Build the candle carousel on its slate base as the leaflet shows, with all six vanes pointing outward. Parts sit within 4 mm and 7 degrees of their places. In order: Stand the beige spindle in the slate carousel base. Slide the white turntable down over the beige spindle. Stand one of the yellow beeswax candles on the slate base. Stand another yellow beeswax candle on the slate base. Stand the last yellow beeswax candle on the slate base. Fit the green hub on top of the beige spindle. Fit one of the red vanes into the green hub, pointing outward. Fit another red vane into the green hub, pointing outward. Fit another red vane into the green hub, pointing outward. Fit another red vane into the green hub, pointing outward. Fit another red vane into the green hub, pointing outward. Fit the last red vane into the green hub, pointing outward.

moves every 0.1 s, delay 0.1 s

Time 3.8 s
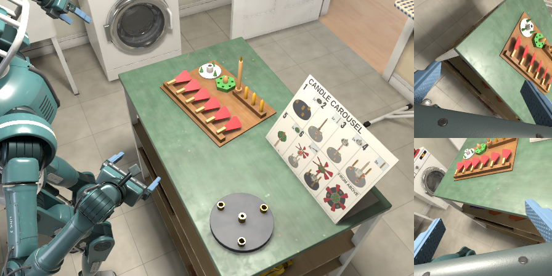C551 R454718404527550582584531454110e387742339 L380715570555580525578462450110e277690564

hold
L501500501
L504499505501501500500
L510498511501502499500e508506510
L517498519502502498500e514510516
L523498526504503498500e523512521
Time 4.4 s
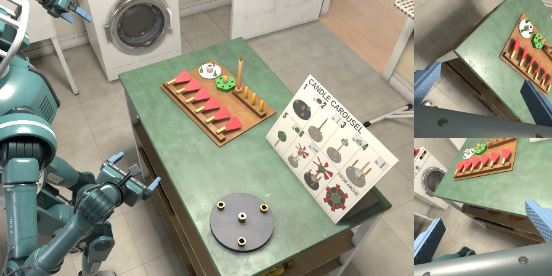C551 R454718404527550582584531454110e387742339 L381715572555579525577462449110e279691566

L529500530505504500500e530514526
L535502534506504500500e538516528
L540506536507504502500e542514527
L544509535509505503500e547512526
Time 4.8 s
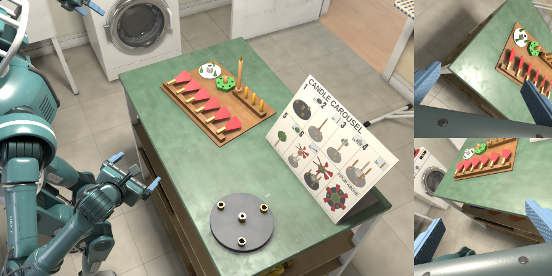C551 R454718404527550582584531454110e387742339 L393715584557577527574465443110e291697576

L546512532510505505500e550513522
L546513529512505506500e552511519
Re499499500 L543513524512504507500e549506514
L539512519512504507500e544503510
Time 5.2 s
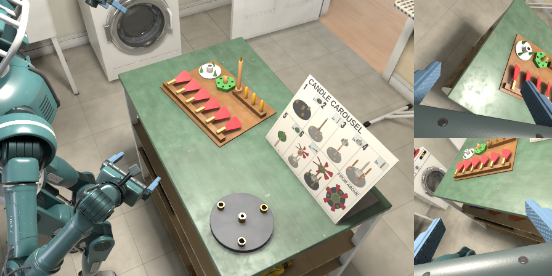C551 R454718404527550582584531454110e387741339 L411720598554578533572478434110e311702585

L534508514511503506500e539501506
L527507510509503506500e532501504
L519504507507502504500e523500502
L510502504505501502500e512500502
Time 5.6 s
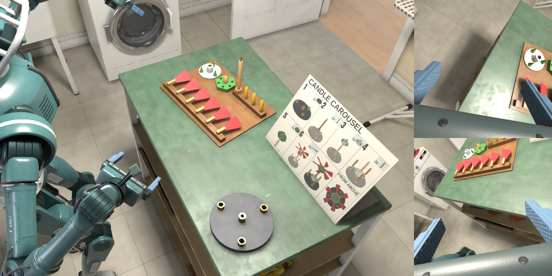C551 R454718404527550582584531454110e386741339 L425724605548577541569496428110e327703588

L503500501e504499500
hold
L500500500
hold
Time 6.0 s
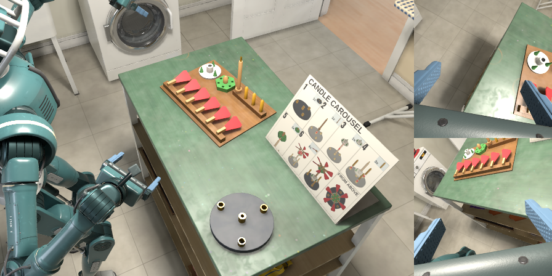C551 R454718404527550582584531454110e387741339 L428724606547576544569500428110e331703588

hold
B501498499
B502494499
B504489498
B506485497
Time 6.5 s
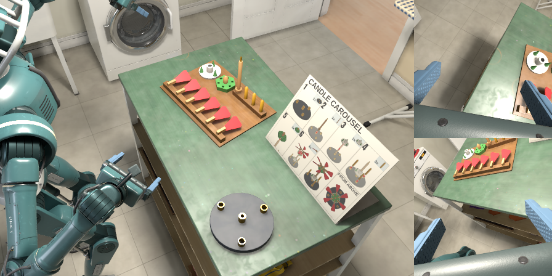C551 R454718404527550582584530454110e387741338 L429725605547576544569500427110e331703588

B508482495
B509478495
B511474494
B512471493
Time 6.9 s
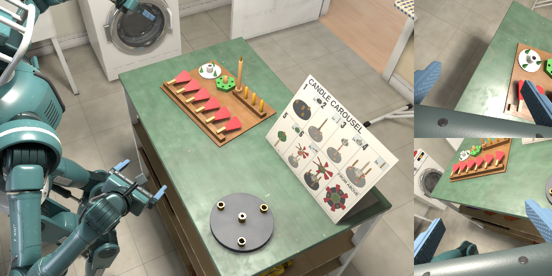C551 R459718397528550582583530453110e391741332 L436725598547576544568500427110e338703582

B513469492
B514466492
B515464492
B515462491
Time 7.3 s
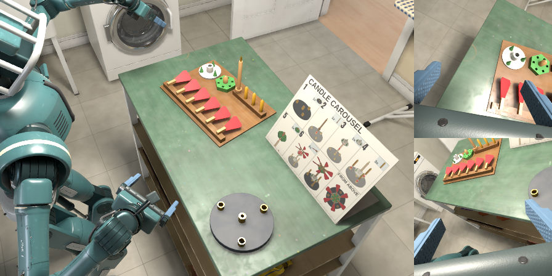C551 R468718385529550581582530451110e399741322 L449725587548576543566500425110e351703573

B516461491
B516460491
B516460491
B516460490
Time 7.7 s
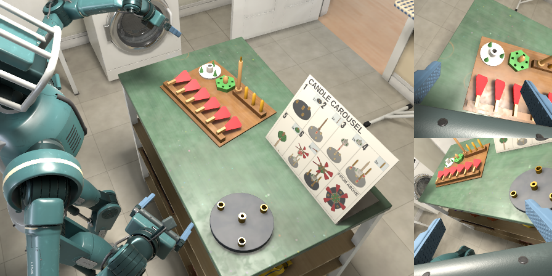C551 R479718369532550581581531449110e408741308 L465724572549576542564500424110e367703560

B517460490
B516461491
B516462491
B515464492
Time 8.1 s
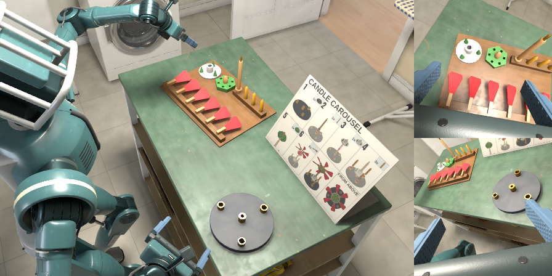C551 R489718353534550580579531447110e416741294 L481725556550576540562500422110e382703547

B513467492
B512469493
B511473493
B510476494
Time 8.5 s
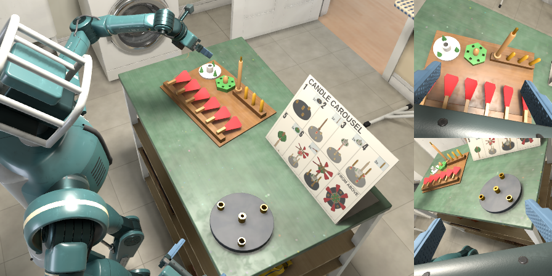C551 R498718339536550579578531445110e424741281 L494724542551576539560500420110e395703535

B509479495
B507482496
B506486497
B504491498
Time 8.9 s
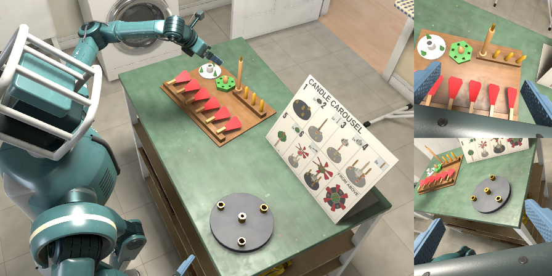C551 R503718329537550578577531444110e429741272 L503724532552576538559500419110e405703527

B502496499
hold
hold
hold
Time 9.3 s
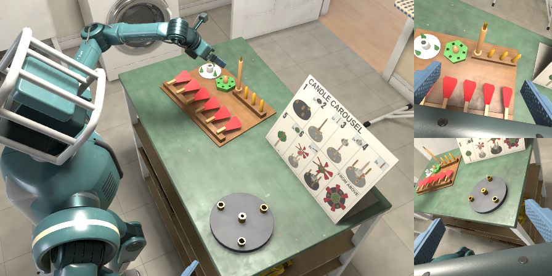C551 R504718327537550578577531444110e429741271 L505724530552576538559500419110e406703526

hold
hold
R500504500e500504500 L500504500e500504500
R500512500e500512500 L500512500e500512500
R500520500e500520500 L500520500e500519500
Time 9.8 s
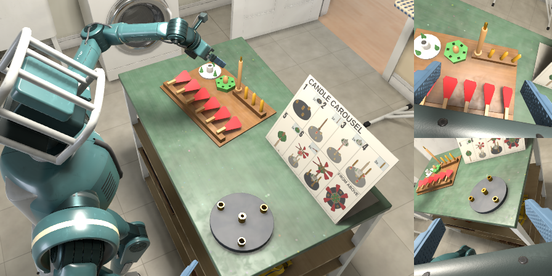C551 R504718327537550578577530444110e429742271 L505725530552576538559500419110e406703526

R500526500e499525501 L500526500e499524500
R500528500e498526502 L500528500e499525500
R500526500e498524501 L500526500e499523500
R500523500e499523500 L500523500e500522500
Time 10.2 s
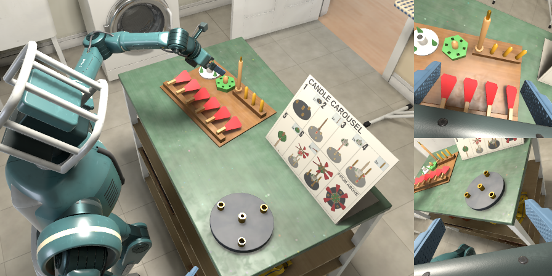C551 R504730327537550578577531444110e428754272 L505737530552577538559500419110e405715526

R500521500e500522500 L500521500e500522500
R500519500e501520500 L500520500e500521500
R500520500e500520500 L500520500e500520500
R500517500e501518499 L500517500e501520500
